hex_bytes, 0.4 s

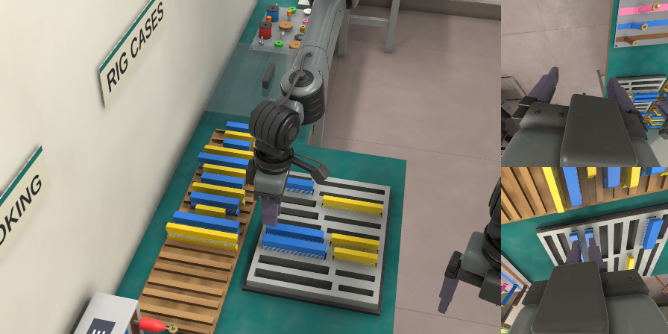R 46 865 880, 0 100 0, 22 0 97, 18. L 320 725 546, 0 100 0, -88 0 48, 94. Base. Camera 953, 1 65 76, 100 -1 0

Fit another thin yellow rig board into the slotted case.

C636E97FE800800800CEC800800800800800800000800800800
